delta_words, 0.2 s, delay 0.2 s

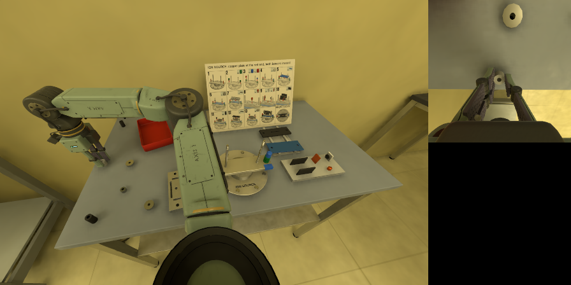R -435 450 348, 0 100 0, 17 0 -99, 20. Base. Head 2 45. Camera 1329, 0 71 70, 100 0 0

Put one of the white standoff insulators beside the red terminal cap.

R right 54 up 44 near 5 tipaway 0 close 5 B500500500
